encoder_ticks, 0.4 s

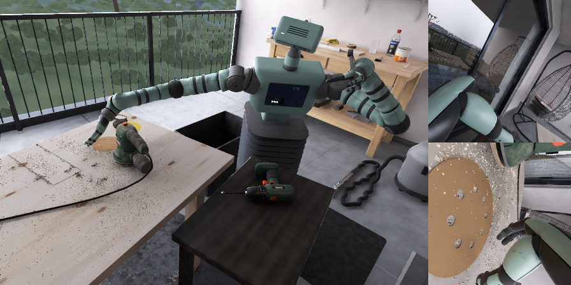R joints -4 72 32 48 107 -40 -77, 371 -864 784, 13 -67 -73, 99 15 4, 61, tips 13 3 104, 18 76 105, 4 76 105. L joints 75 53 -10 138 74 -93 150, 493 71 1157, 34 -91 -22, -94 -32 -13, 81, tips 13 10 103, 18 -89 104, 3 -89 105. Torso joints 125. Camera 1412 -335 1434, -86 1 -51, -3 100 7
2006,2873,2407,2600,3271,1594,1176,61,13,3,104,18,76,105,4,76,105,2896,2655,1938,3620,2887,986,3756,81,13,10,103,18,-89,104,3,-89,105,125

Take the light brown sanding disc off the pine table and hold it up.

2017,2865,2398,2591,3266,1593,1168,61,13,2,104,18,76,105,4,76,105,2897,2655,1938,3620,2887,986,3756,81,13,10,103,18,-89,104,3,-89,105,125
